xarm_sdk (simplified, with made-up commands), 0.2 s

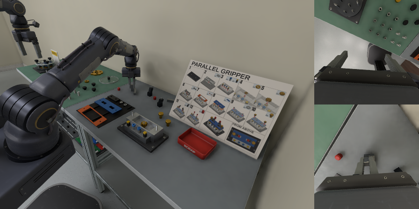R 662 -198 35, 0 0 -100, 44 -90 0, 13. L 434 297 230, 0 0 -100, 0 -100 0, 110. Base. Camera -172 -666 494, 80 28 -53, 35 -94 4
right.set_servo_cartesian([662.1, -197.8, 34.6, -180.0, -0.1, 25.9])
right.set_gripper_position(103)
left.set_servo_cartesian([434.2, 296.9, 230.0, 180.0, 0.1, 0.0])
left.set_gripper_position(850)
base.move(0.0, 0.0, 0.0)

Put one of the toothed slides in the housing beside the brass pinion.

right.set_servo_cartesian([650.9, -204.2, 62.4, -180.0, 0.0, 28.9])
right.set_gripper_position(0)
left.set_servo_cartesian([434.4, 296.9, 229.9, 180.0, 0.2, 0.0])
base.move(0.2, 0.1, 0.0)
